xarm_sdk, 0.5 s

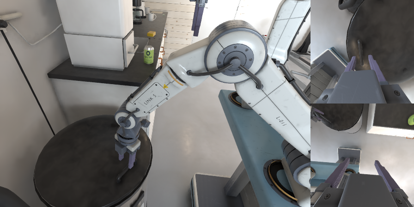R 541 -280 1253, 0 0 -100, 0 -100 0, 80. L 757 97 860, 10 -2 -99, 86 -51 10, 39. Camera 644 434 1404, 4 -79 -61, -99 -10 5
right.set_servo_cartesian([540.9, -280.1, 1252.7, 180.0, 0.0, 0.0])
right.set_gripper_position(850)
left.set_servo_cartesian([756.8, 97.0, 860.1, 174.4, -2.1, 59.5])
left.set_gripper_position(414)

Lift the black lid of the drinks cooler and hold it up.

right.set_servo_cartesian([540.7, -280.0, 1252.9, 180.0, 0.0, 0.0])
left.set_servo_cartesian([757.7, 96.5, 857.2, 174.5, -2.1, 59.5])
